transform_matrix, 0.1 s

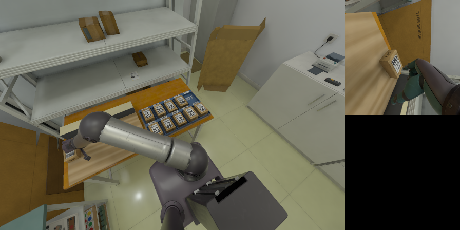R 541 559 864, 61 2 -79, -4 100 -1, 62, tips 15 -7 124, 15 97 126, 7 43 74, -10 40 66, -22 39 60. Base. Camera 5 123 1620, 49 -27 -83, -47 -88 0
matrix: -0.788 -0.039 0.615 0.541 -0.034 0.999 0.020 0.559 -0.615 -0.005 -0.788 0.864; gripper: 0.062; thumb: 0.015 -0.007 0.124; index: 0.015 0.097 0.126; middle: 0.007 0.043 0.074; ring: -0.010 0.040 0.066; little: -0.022 0.039 0.060
base: 0.000 0.000 0.000

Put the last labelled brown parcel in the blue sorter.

matrix: -0.785 -0.041 0.618 0.550 -0.033 0.999 0.025 0.623 -0.618 0.000 -0.786 0.857; thumb: 0.015 -0.007 0.125; index: 0.015 0.100 0.125; little: -0.021 0.039 0.060
